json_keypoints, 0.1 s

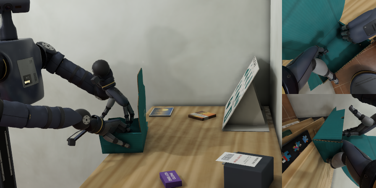R 558 -112 29, 72 13 -68, -13 99 5, 3, tips 9 39 123, 20 56 123, 4 57 124, -13 58 121, -28 60 110. L 473 27 86, -26 -1 -96, -96 -1 26, 96, tips 15 12 123, 21 -106 124, 4 -106 126, -13 -107 121, -28 -104 102. Base. Camera 975 -1390 510, -26 94 -21, 97 25 -6
{"right": {"points": [472.1, -126.9, 111.3, 559.7, -123.0, 28.6, 556.7, -100.1, 29.8], "thumb": [9.4, 38.7, 122.8], "index": [19.8, 56.2, 122.8], "middle": [3.6, 57.5, 123.9], "ring": [-12.6, 58.4, 121.0], "little": [-27.5, 59.7, 109.6]}, "left": {"points": [504.3, 27.5, 201.8, 416.8, 26.3, 101.2, 528.8, 27.1, 70.8], "thumb": [15.3, 12.1, 122.7], "index": [21.1, -105.7, 124.2], "middle": [3.6, -106.3, 125.7], "ring": [-12.8, -106.8, 121.2], "little": [-27.8, -104.2, 102.2]}, "base": [0.0, 0.0, 0.000]}

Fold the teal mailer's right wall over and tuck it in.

{"right": {"points": [473.4, -131.9, 82.8, 563.7, -126.5, 3.3, 561.0, -106.7, 4.2], "thumb": [20.4, 75.1, 102.5], "index": [19.8, 43.6, 117.2], "middle": [4.5, 50.2, 120.0], "ring": [-12.0, 53.2, 119.1], "little": [-27.3, 59.7, 109.4]}, "left": {"points": [508.9, 27.2, 177.2, 416.5, 22.0, 81.3, 526.5, 28.1, 45.1], "thumb": [15.6, 12.3, 123.5], "index": [21.0, -105.8, 124.5], "ring": [-12.7, -107.0, 121.1], "little": [-27.8, -103.3, 102.6]}, "base": [-0.1, 0.0, 0.000]}
